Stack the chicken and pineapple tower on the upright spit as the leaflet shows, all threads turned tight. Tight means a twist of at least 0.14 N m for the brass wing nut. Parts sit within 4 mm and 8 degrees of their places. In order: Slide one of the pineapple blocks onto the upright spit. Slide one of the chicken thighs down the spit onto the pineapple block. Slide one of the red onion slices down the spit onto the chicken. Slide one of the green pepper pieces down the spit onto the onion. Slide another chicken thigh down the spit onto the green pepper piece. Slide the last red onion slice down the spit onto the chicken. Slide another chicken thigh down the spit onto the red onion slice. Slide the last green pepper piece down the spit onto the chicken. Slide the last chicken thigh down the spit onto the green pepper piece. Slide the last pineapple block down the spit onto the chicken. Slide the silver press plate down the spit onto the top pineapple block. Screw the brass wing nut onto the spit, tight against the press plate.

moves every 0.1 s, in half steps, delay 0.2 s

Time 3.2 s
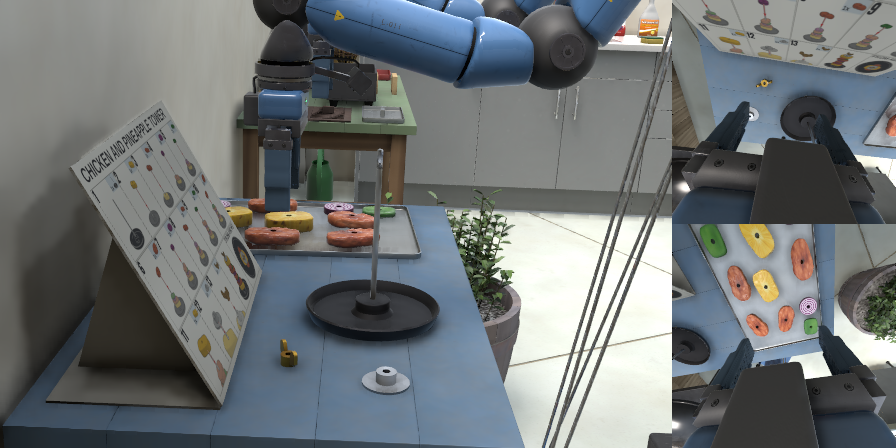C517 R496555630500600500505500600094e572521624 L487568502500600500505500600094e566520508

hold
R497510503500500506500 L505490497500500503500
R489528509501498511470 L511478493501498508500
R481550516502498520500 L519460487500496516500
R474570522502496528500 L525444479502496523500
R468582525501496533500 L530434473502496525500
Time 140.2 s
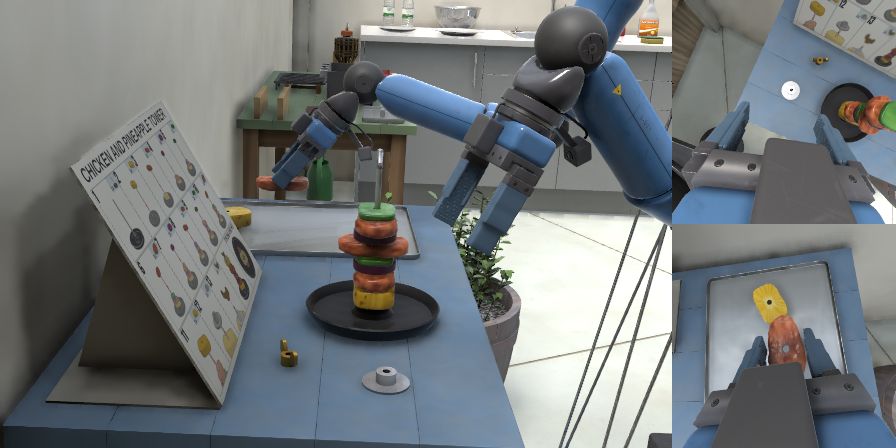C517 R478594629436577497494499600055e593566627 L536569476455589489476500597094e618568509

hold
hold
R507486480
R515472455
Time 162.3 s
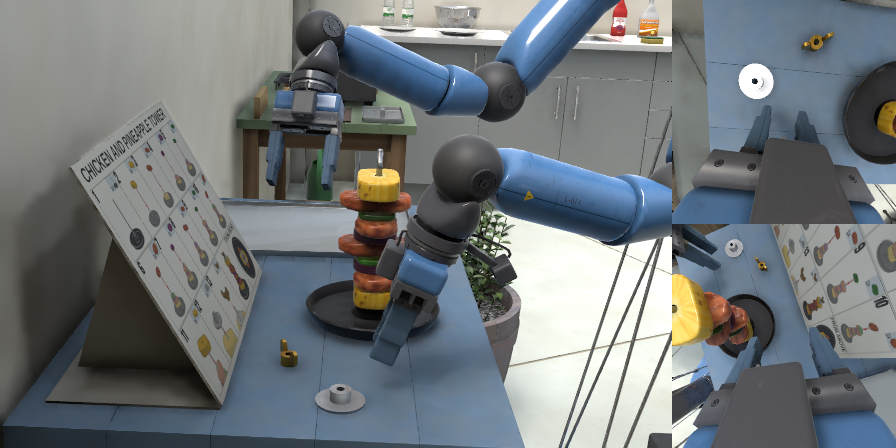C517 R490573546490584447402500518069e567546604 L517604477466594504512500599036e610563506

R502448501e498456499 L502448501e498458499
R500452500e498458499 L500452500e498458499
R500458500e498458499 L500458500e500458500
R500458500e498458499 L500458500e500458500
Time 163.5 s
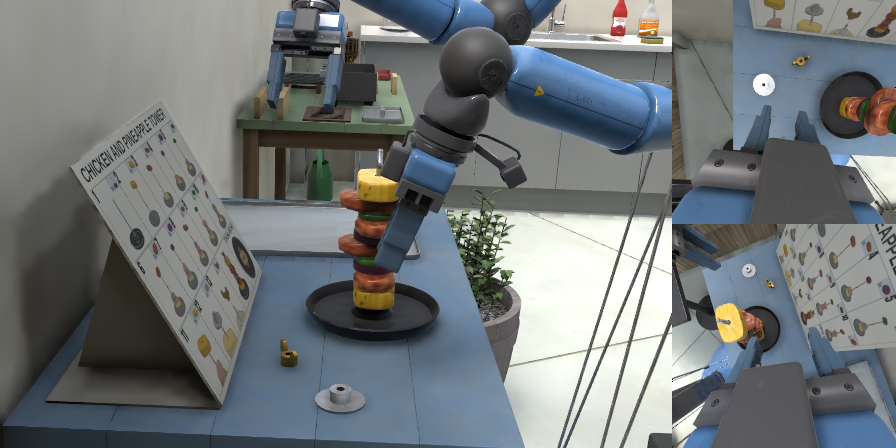C517 R490546546490584447402500518069e567519604 L517576477466594504512500599036e610536506

hold
hold
hold
R502498501
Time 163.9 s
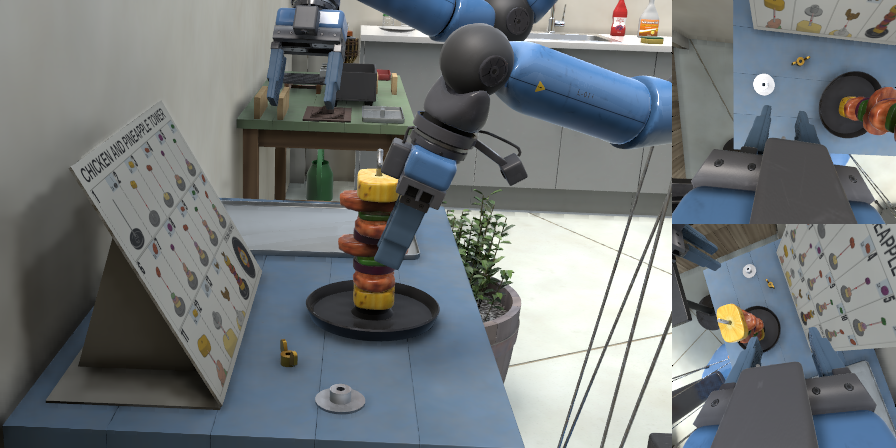C517 R490546546490584447402500518069e567519604 L517577477466594504512500599036e610535506

hold
hold
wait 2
L500516500
L502538501
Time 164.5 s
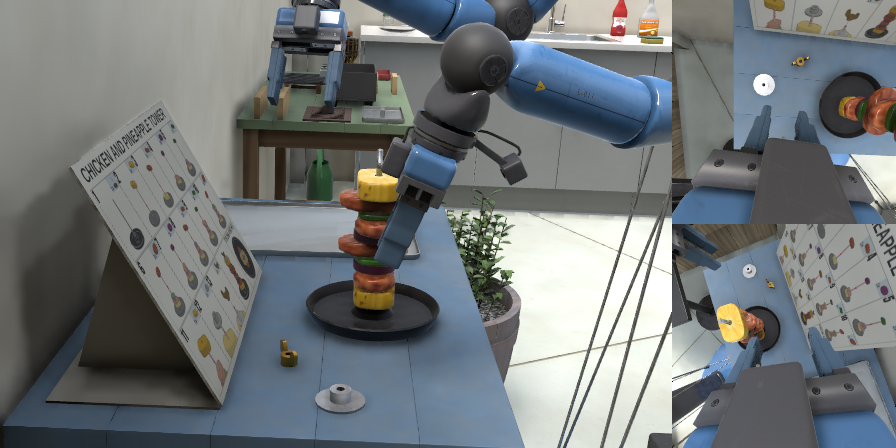C517 R490546546490584447402500518069e567519604 L517576477466594504512500599036e610535506

L504558501
L503572500
L503574500
L502568501
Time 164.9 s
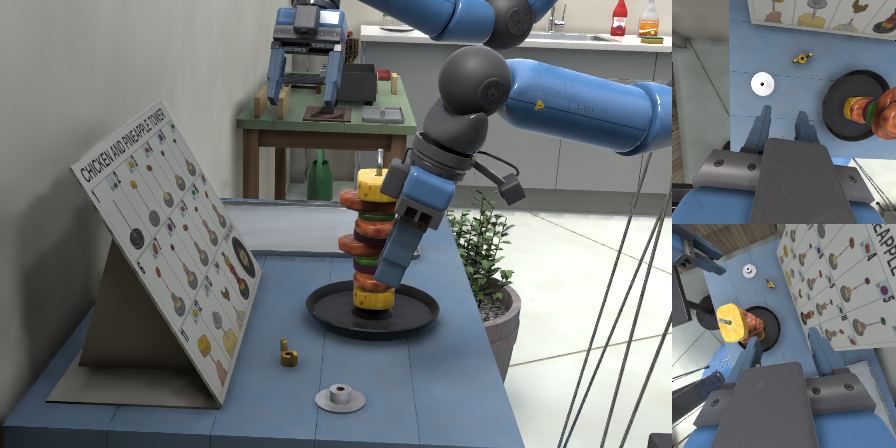C517 R490546546490584447402500518069e567519604 L518586478466594504512500599036e611536506

L502552501
L502534501
L502516501
hold
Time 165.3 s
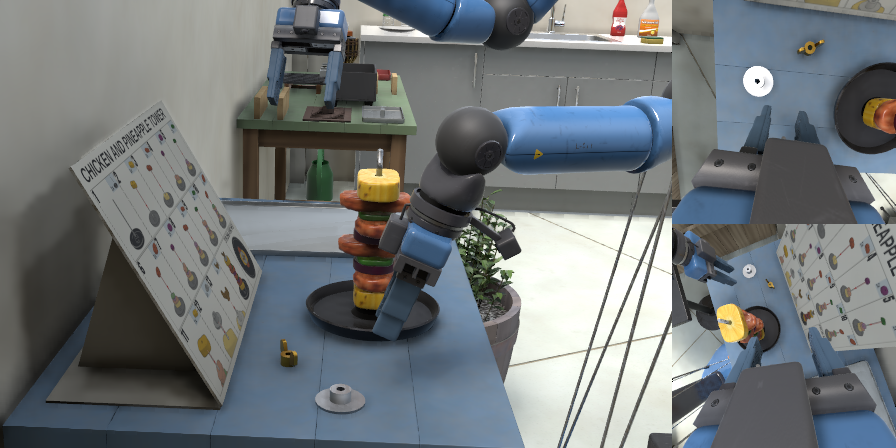C517 R490546546490584447402500518069e567519604 L518600478466594504512500599036e611536506

hold
hold
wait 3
L484498491
L464498483
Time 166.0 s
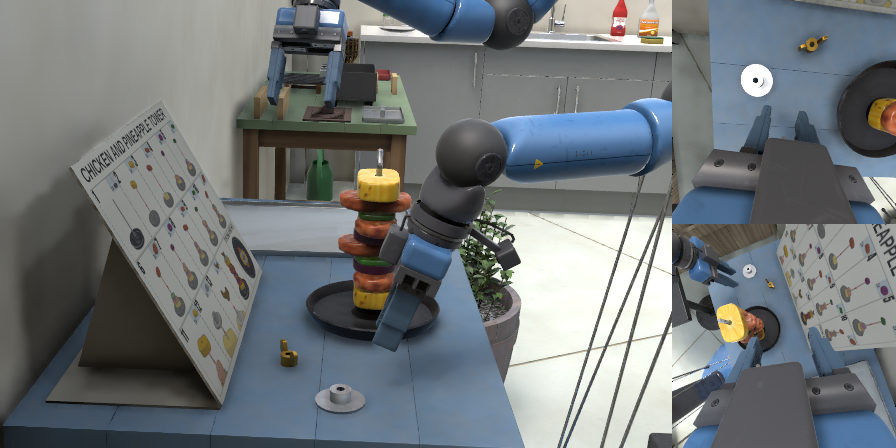C517 R490546546490584447402500518069e567519604 L518601478466594504512500599036e611536507

L448498475
L442500472498500499500
L450498476
L467498483
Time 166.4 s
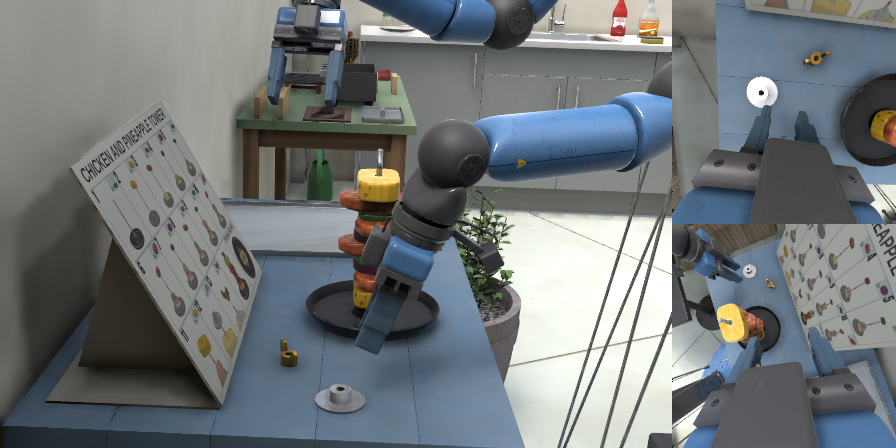C517 R490546546490584447402500518069e567519604 L510601474466594504512500599036e600531502

L486498491
hold
L502498501
hold
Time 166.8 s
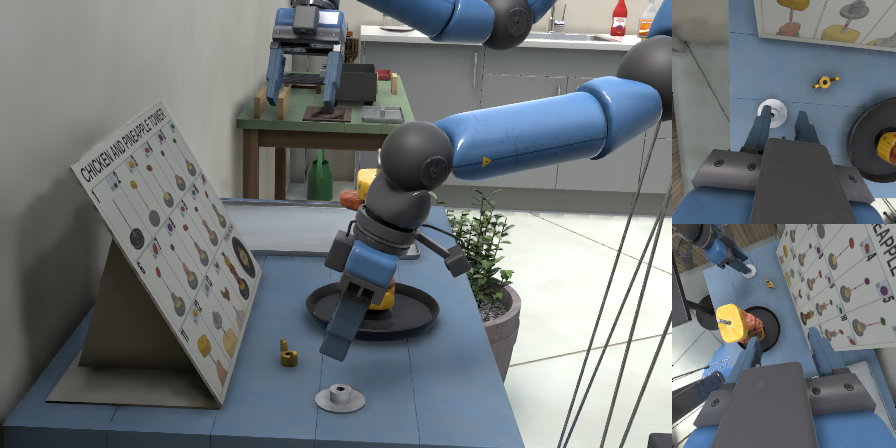C517 R490546546490584447402500518069e567519604 L504601470467594504512500599036e595527499

hold
hold
hold
hold
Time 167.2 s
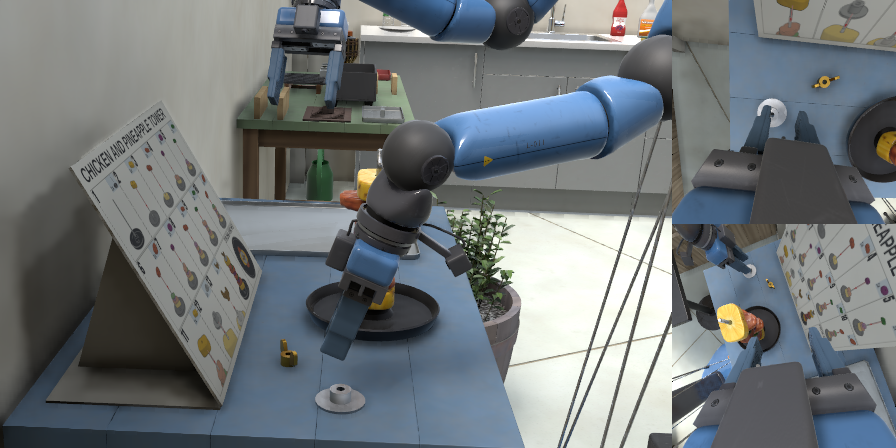C517 R490546546490584447402500518069e567519604 L504601471467594504512500599036e595527499

hold
hold
L503510484
L506522471
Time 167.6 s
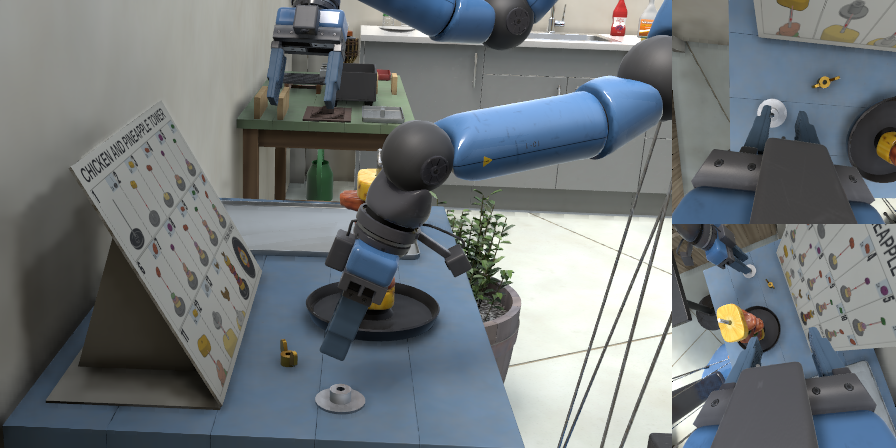C517 R490546546490584447402500518069e567519604 L504601471467594504512500599036e595527499

L507536477502500501500
L503546487
L501544496
L501534498
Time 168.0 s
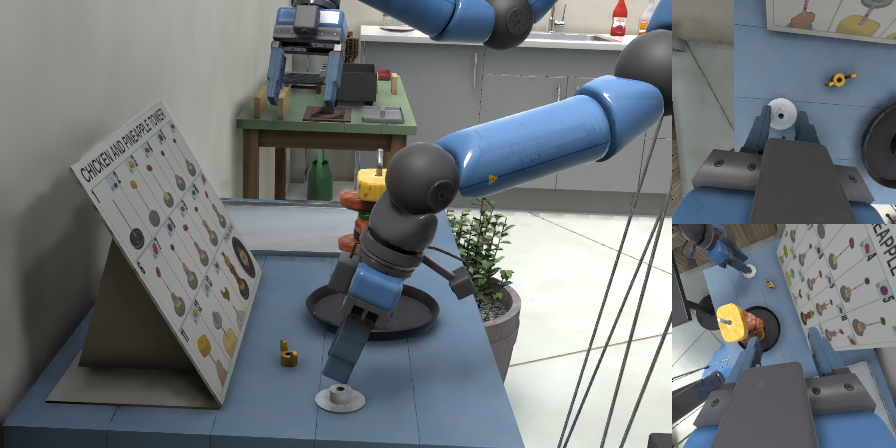C517 R490546546490584447402500518069e567519604 L505609466466594505512500599036e592525496

L502518501
hold
hold
L502500501500500500482
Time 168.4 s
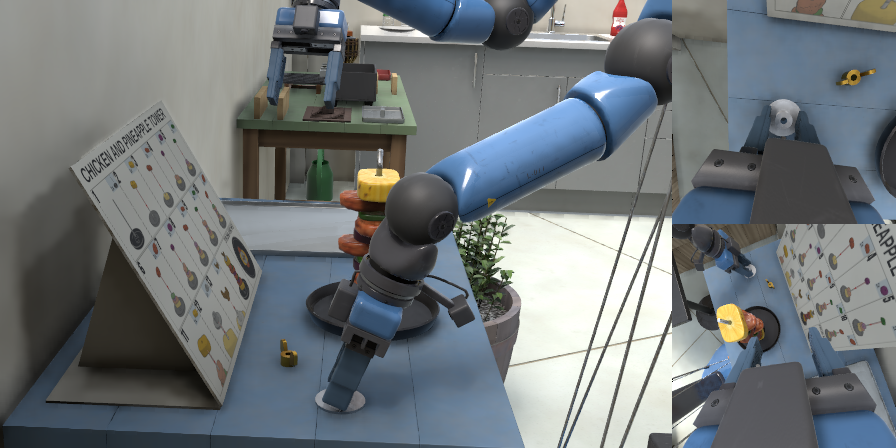C517 R490546546490584447402500518069e567519604 L505613466466594504512500599036e589522494

hold
L500500500
hold
hold
hold
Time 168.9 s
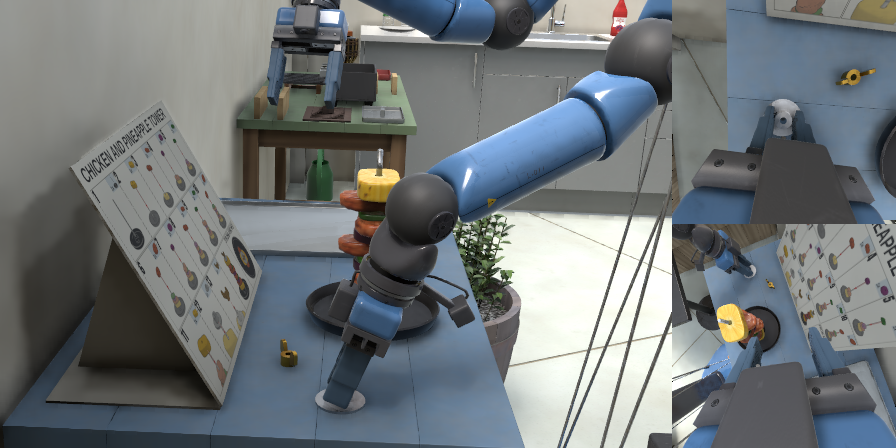C517 R490546546490584447402500518069e567519604 L505614466466594504512500599023e589522494

L501498498499500502492
hold
hold
hold
L500482503
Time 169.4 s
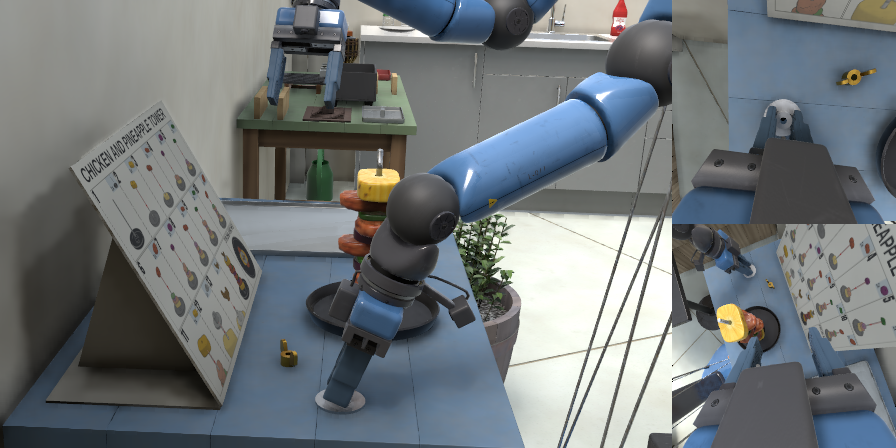C517 R490546546490584447402500518069e567519604 L505613466465594504512500599023e590523495

L501462508
L501444517
L502432525
L504436529
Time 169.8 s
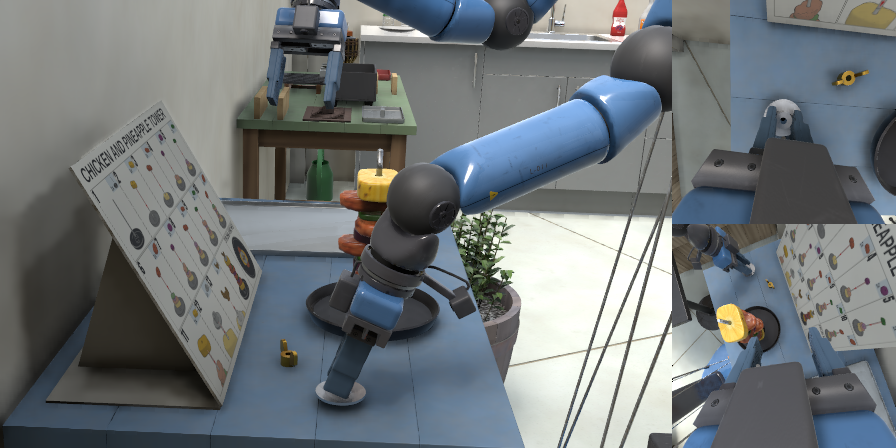C517 R490546546490584447402500518069e567519604 L505608467466594504512500599023e594527498

L505450528501500498500
L503472515
hold
hold
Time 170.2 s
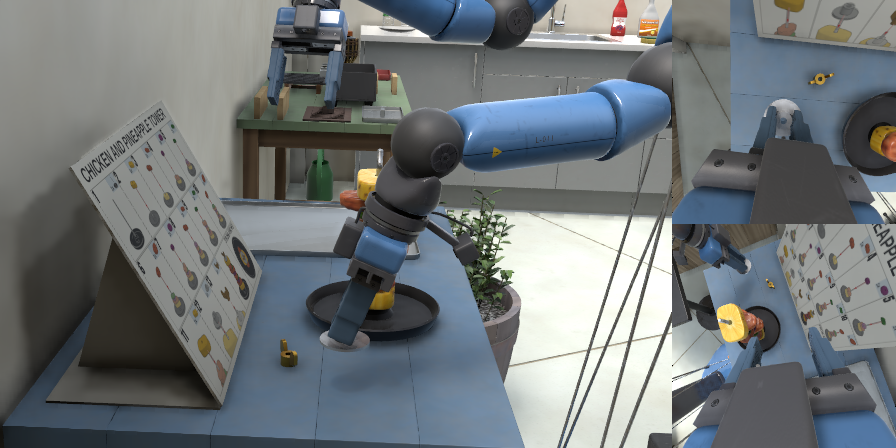C517 R490546546490584447402500518069e567519604 L506596473466594504512500599023e599530501

hold
hold
L503478515
L505454531
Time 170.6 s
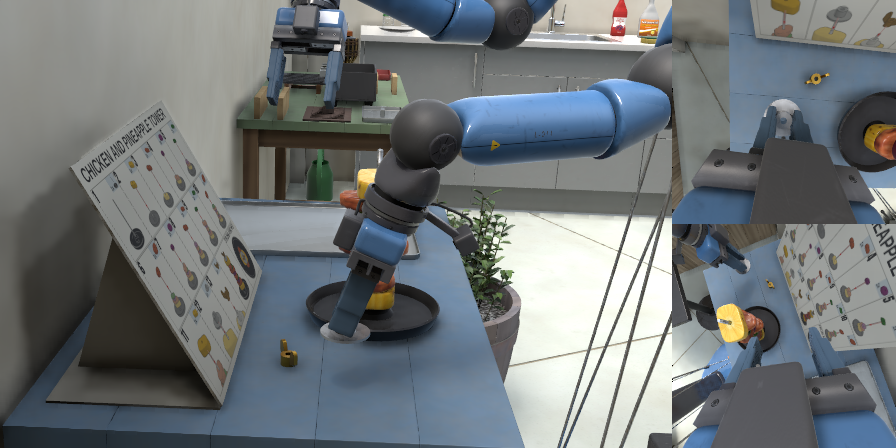C517 R490546546490584447402500518069e567519604 L505596473466594504512500599023e599530501

L508436546
L510428556
L511424564
L513424568500500500500
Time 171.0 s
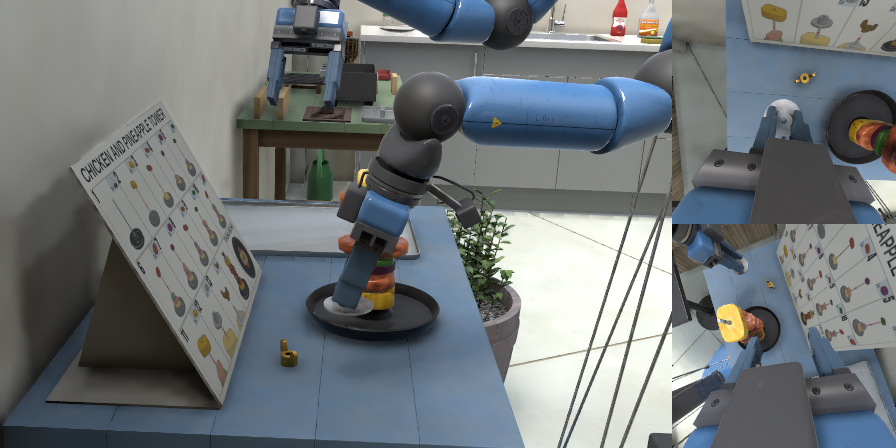C517 R490546546490584447402500518069e567519604 L507585480466594504512500599023e603532506

L515426570
L515426573
L515428575
L517432577
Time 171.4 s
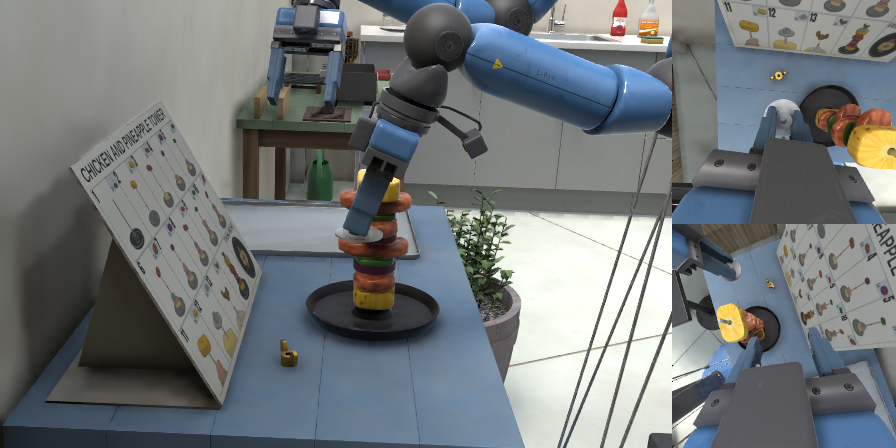C517 R490546546490584447402500518069e567519604 L509569495466594503511501599023e605534511

L517436579
L517442582
L518454581
L518470572
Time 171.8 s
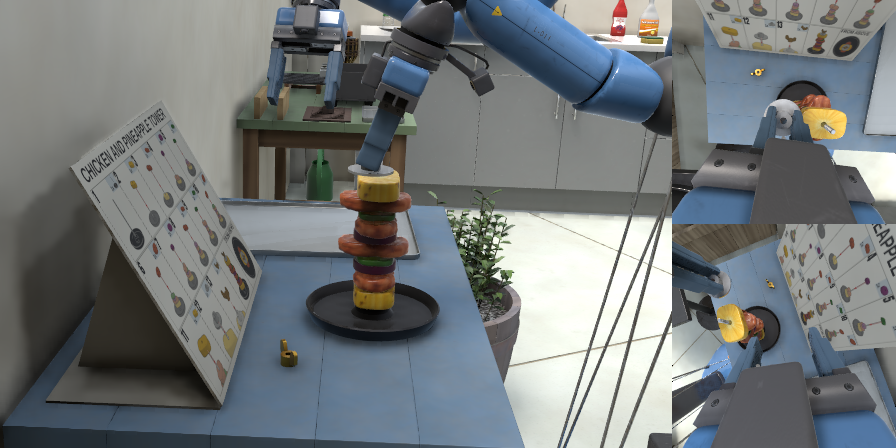C517 R490546546490584447402500518069e567519604 L513554512466594503511501599023e605534516

L513494550
L507512526
L502512510
hold
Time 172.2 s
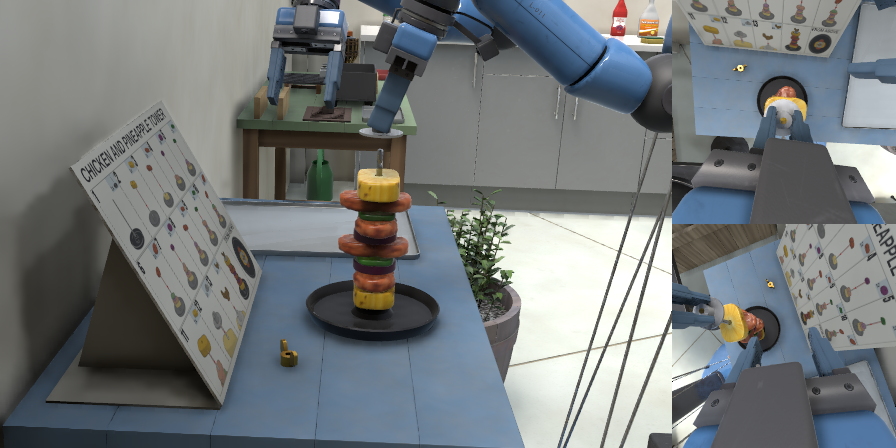C517 R490546546490584447402500518069e567519604 L516550525466594503511500599023e606535520

L500500500
hold
hold
hold
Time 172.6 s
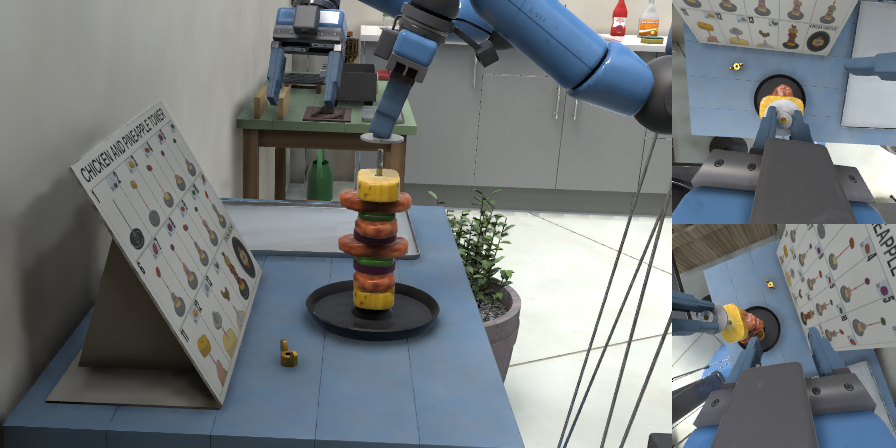C517 R490546546490584447402500518069e567519604 L516551526466594504511500599023e606535520

hold
hold
L500502500
L500506500
L500508500
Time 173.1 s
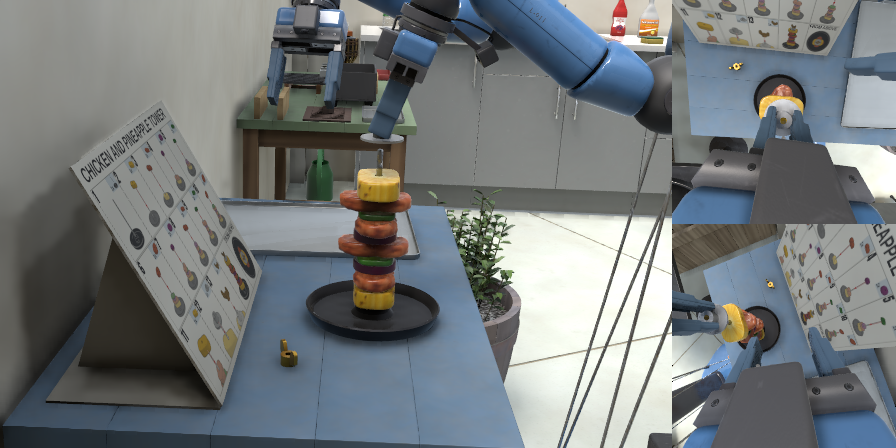C517 R490546546490584447402500518069e567519604 L516551526466594504511500599023e606535520

L500510500
L500510500
L500510500
L500510500
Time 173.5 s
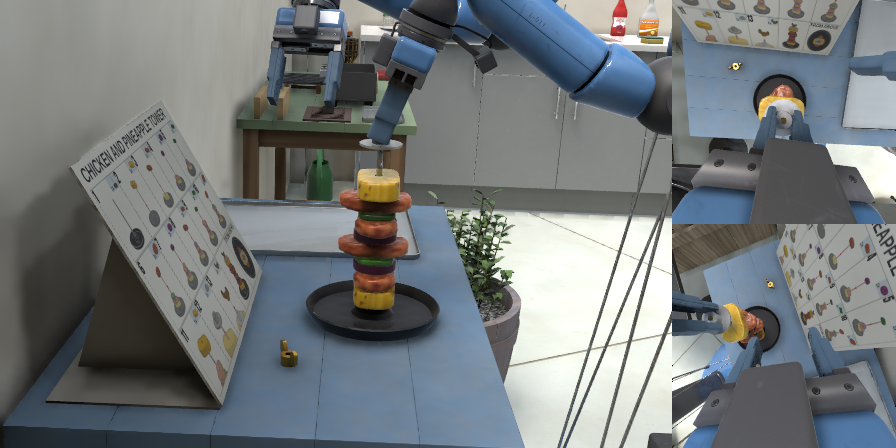C517 R490546546490584447402500518069e567519604 L516554526466594504511500599023e607535520

L502510501
L502510501
L500510500
L500510500
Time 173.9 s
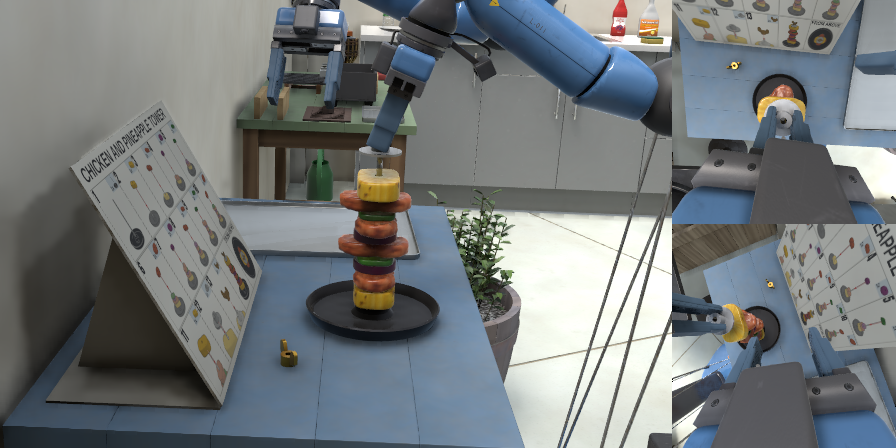C517 R490546546490584447402500518069e567519604 L516556526466594504511500599023e608536520

L500510500
L500510500
L500510500
L503510500
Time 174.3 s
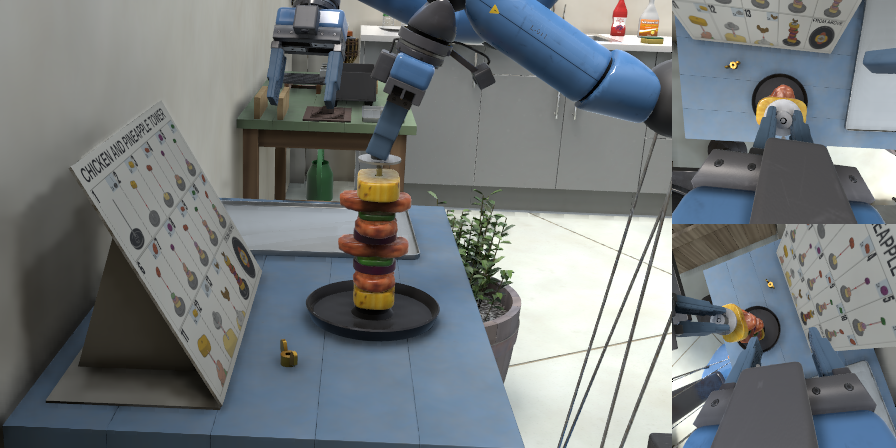C517 R490546546490584447402500518069e567519604 L516559526466594504511500599023e609536520

L503508500
L500508500
L500506500
hold
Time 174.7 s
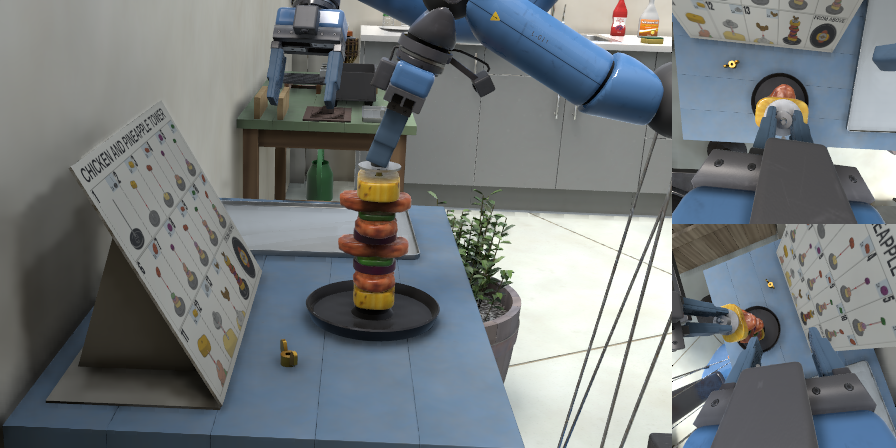C517 R490546546490584447402500518069e567519604 L516561526466594504512500599023e610536520

hold
hold
L502504501
L502510501
L500508500
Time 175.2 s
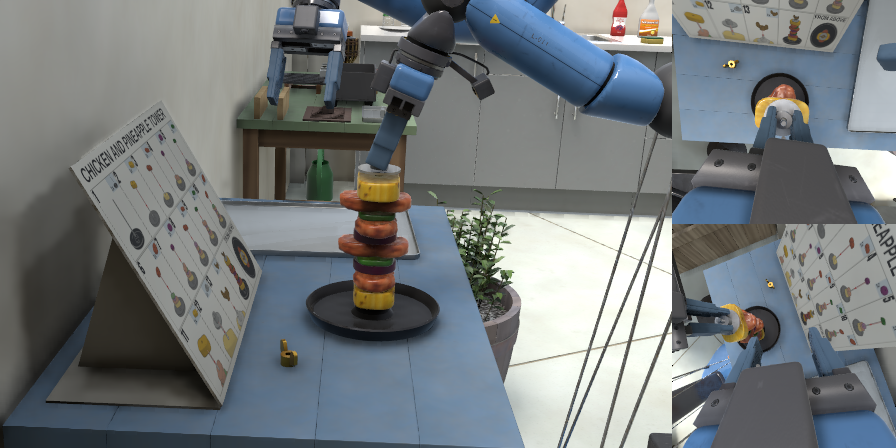C517 R490546546490584447402500518069e567519604 L516562526466594504511500599023e610536520

L500504500500500500515
L500500500
hold
hold
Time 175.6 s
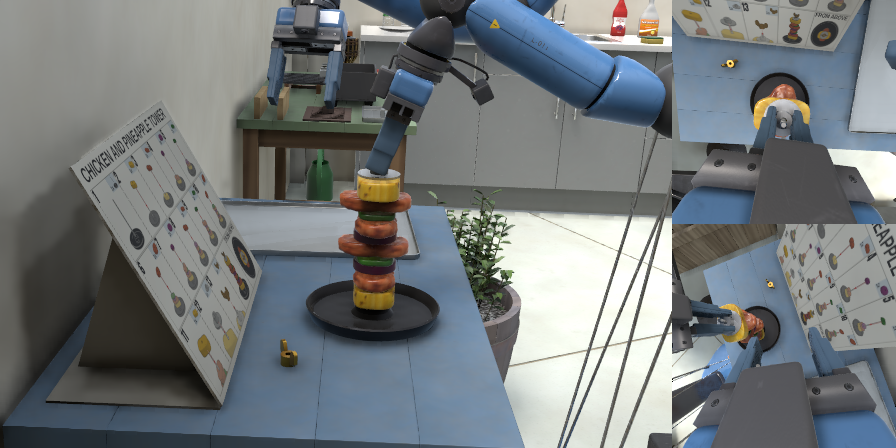C517 R490546546490584447402500518069e567519604 L516563526466594504512500599023e610536520

hold
hold
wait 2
R505492519500502500500 L507480498
R508484543500504500500 L514462499
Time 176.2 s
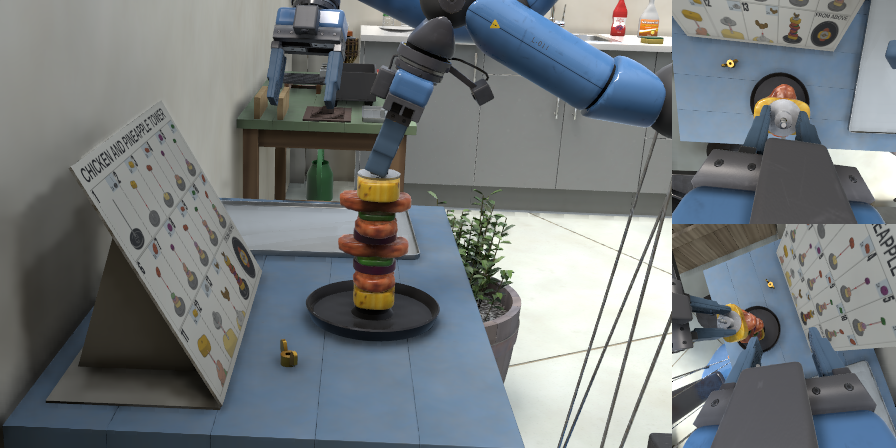C517 R490546546490584447402500518069e567519604 L516563526466594504511500599038e610536520

R511478567500506500500 L515458497500492500500
R516472584499508502500 L514460493500484500500
R516468589497508500500 L506468484500474500500
R516472581498506499500 L499476476501468498500
